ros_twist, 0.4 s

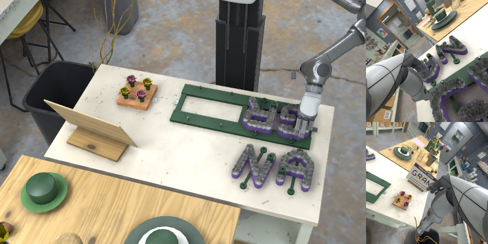R 385 -299 468, 0 0 -100, 100 0 0, 104, tips 9 -10 133, 25 112 135, 7 113 135, -11 113 131. L 564 463 88, 12 1 -99, -99 -7 -12, 45, tips 14 -20 134, 26 -81 135, 7 -81 135, -11 -44 71. Base. Camera 1744 552 1460, -58 -29 -76, -39 92 -5

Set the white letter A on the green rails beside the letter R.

right_twist: {linear: {x: -0.001, y: 0.000, z: 0.000}, angular: {x: 0.00, y: 0.00, z: 0.00}}
right_gripper: {position: 0.104}
right_thumb: {thumb_x: 0.000, thumb_y: 0.000, thumb_z: 0.000}
right_index: {index_x: 0.000, index_y: 0.000, index_z: 0.000}
right_middle: {middle_x: 0.000, middle_y: 0.000, middle_z: 0.000}
right_ring: {ring_x: 0.000, ring_y: 0.000, ring_z: 0.000}
left_twist: {linear: {x: 0.259, y: 0.054, z: -0.007}, angular: {x: -0.03, y: 0.21, z: -0.01}}
left_gripper: {position: 0.045}
left_thumb: {thumb_x: 0.000, thumb_y: 0.000, thumb_z: 0.000}
left_index: {index_x: 0.000, index_y: 0.000, index_z: 0.000}
left_middle: {middle_x: 0.000, middle_y: 0.000, middle_z: 0.000}
left_ring: {ring_x: 0.000, ring_y: 0.000, ring_z: 0.000}
cmd_vel: {linear: {x: 0.000, y: 0.000}, angular: {z: 0.000}}
